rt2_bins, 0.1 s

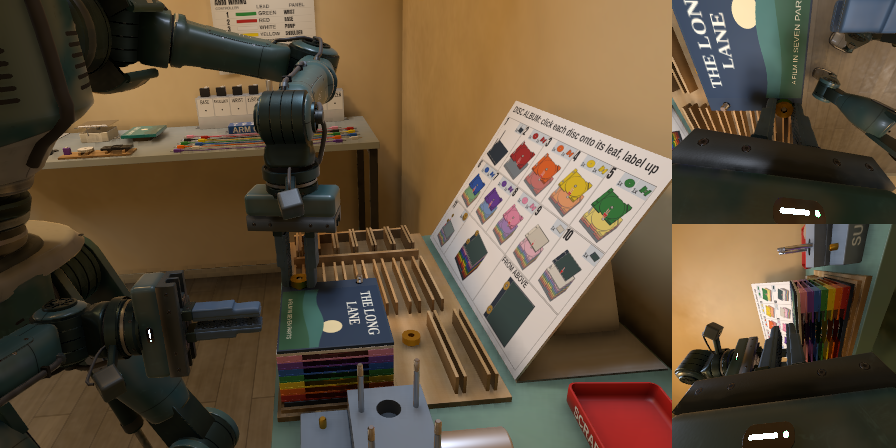R 356 -7 108, 93 36 1, 5 -10 -99, 8. L 375 99 106, 0 0 -100, -99 -14 0, 22. Base. Camera 603 -435 421, -28 88 -39, 96 29 -5

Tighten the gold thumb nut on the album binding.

0 128 128 128 128 128 128 234 128 128 128 128 128 112 254 128 128 128
